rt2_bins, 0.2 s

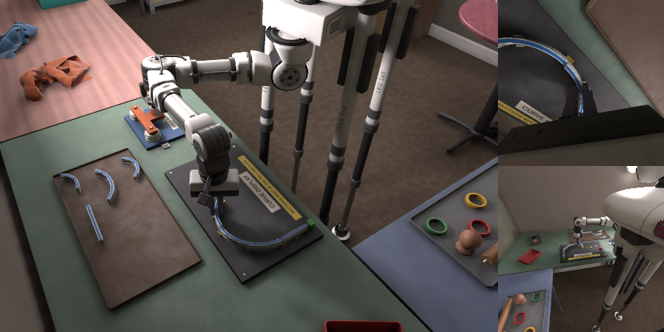R 656 105 49, 0 0 -100, 69 -73 0, 8. Base. Camera 1085 566 809, -55 -46 -70, -65 76 1

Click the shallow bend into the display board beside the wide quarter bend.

0 128 128 123 128 128 128 254 128 128 128
